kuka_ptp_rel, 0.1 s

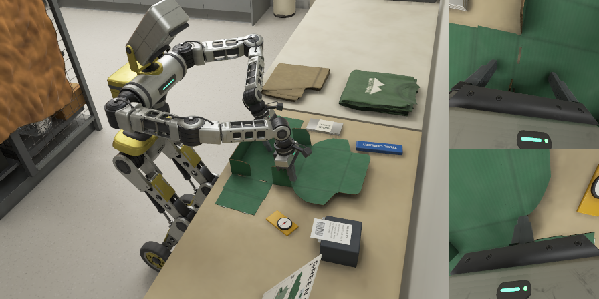R joints 89 3 -95 33 -92 76 -151, 649 -88 855, 21 1 -98, 3 -100 0, 0. L joints 91 37 -106 108 -120 68 -100, 494 128 818, 44 0 -90, -1 -100 0, 107. Torso joints 328. Base. Camera 1005 -1095 1889, -40 65 -64, 89 45 -10

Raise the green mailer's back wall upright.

R: PTP_REL {A1 1.10, A2 2.36, A3 -0.03, A4 5.08, A5 -0.08, A6 0.81, A7 2.67}
L: GRIP(107.5)
